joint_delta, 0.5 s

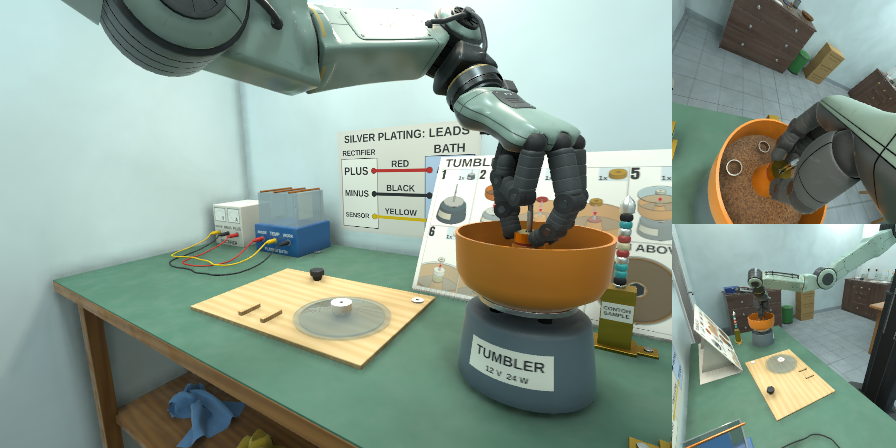R joints 2 52 47 -38 -105 96, 753 -147 186, 0 -1 -100, -27 -96 1, 19, tips 16 36 148, 31 73 149, 9 76 150, -14 51 67. Torso joints 756. Camera 334 -336 272, 59 79 -18, 79 -61 -4

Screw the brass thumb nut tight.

R501527447511491560485t512529490i497488496m498485494r500500500
